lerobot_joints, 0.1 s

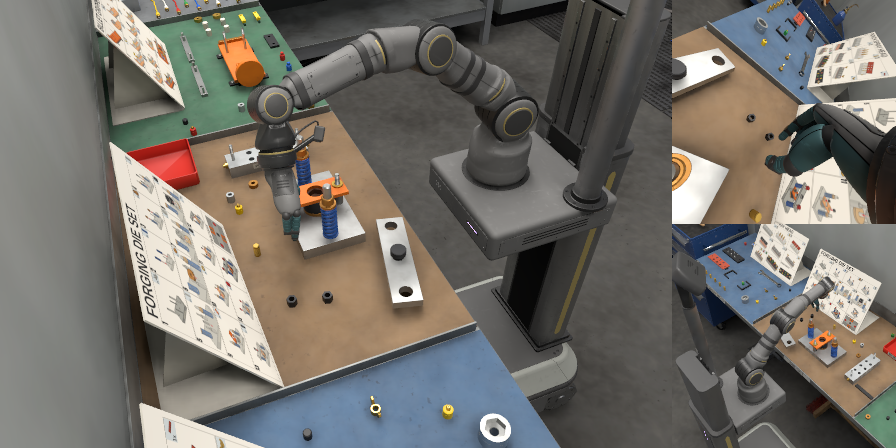R joints 4 40 19 59 15 71 -71, 565 136 131, -3 -14 -99, 22 96 -15, 17, tips 13 19 104, 12 60 106, 5 37 62. Torso joints 520. Base. Camera 707 864 825, -21 -70 -69, -94 34 -5
{"j1.pos": 4.1, "j2.pos": 40.2, "j3.pos": 19.1, "j4.pos": 59.1, "j5.pos": 14.8, "j6.pos": 71.5, "j7.pos": -71.0, "grip.pos": 21, "thumb_x.pos": 12.7, "thumb_y.pos": 19.0, "thumb_z.pos": 103.9, "index_x.pos": 12.5, "index_y.pos": 59.7, "index_z.pos": 105.7, "middle_x.pos": 5.4, "middle_y.pos": 36.6, "middle_z.pos": 62.0, "t1.pos": 520.1, "forward.pos": 0.0, "left.pos": 0.0, "turn_left.pos": 0.0}

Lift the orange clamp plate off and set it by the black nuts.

{"j1.pos": 15.4, "j2.pos": 31.6, "j3.pos": 19.2, "j4.pos": 68.6, "j5.pos": 23.2, "j6.pos": 78.4, "j7.pos": -87.5, "grip.pos": 20, "thumb_x.pos": 12.8, "thumb_y.pos": 18.5, "thumb_z.pos": 103.9, "index_x.pos": 12.4, "index_y.pos": 59.3, "index_z.pos": 105.7, "middle_x.pos": 5.4, "middle_y.pos": 36.7, "middle_z.pos": 61.9, "t1.pos": 519.7, "forward.pos": 0.1, "left.pos": 0.1, "turn_left.pos": 0.0}
